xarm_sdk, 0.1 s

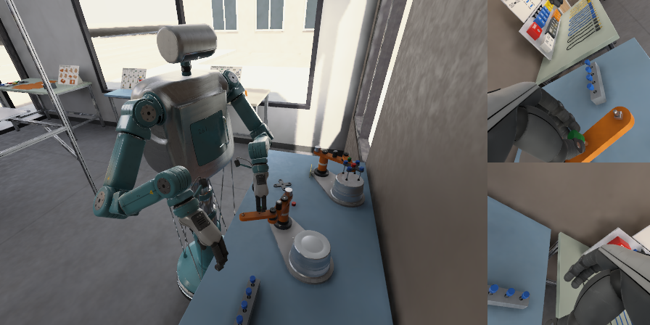R 450 -395 314, 0 0 -100, 98 -20 0, 59, tips 15 10 124, 21 84 125, 4 84 126. L 410 -81 219, 0 -1 -100, -67 74 -1, 9, tips 15 -32 124, 21 -57 125, 4 -56 124. Base. Camera 761 -677 852, -49 70 -53, 83 56 -3
right.set_servo_cartesian([450.1, -394.8, 314.2, 179.8, 0.0, 78.2])
right.set_gripper_position(523)
right.move_thumb(14.8, 9.6, 124.3)
right.move_index(20.9, 83.5, 125.2)
right.move_middle(3.6, 83.8, 125.6)
left.set_servo_cartesian([410.0, -80.8, 219.0, -179.6, -0.3, -137.9])
left.set_gripper_position(79)
left.move_thumb(14.9, -32.3, 124.2)
left.move_index(20.7, -56.6, 125.5)
left.move_middle(4.4, -56.0, 124.5)
base.move(0.0, 0.0, 0.0)

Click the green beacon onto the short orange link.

right.set_servo_cartesian([449.9, -394.5, 314.0, 179.8, 0.0, 78.2])
right.set_gripper_position(524)
right.move_thumb(14.8, 9.0, 124.3)
right.move_index(20.9, 83.2, 125.1)
right.move_middle(3.6, 83.9, 125.6)
left.set_servo_cartesian([410.5, -80.0, 213.0, -179.3, -3.1, -137.9])
left.set_gripper_position(0)
left.move_thumb(17.9, -53.4, 116.9)
left.move_index(19.8, -41.7, 119.3)
left.move_middle(4.7, -50.4, 122.5)
base.move(-0.2, 0.0, 0.0)
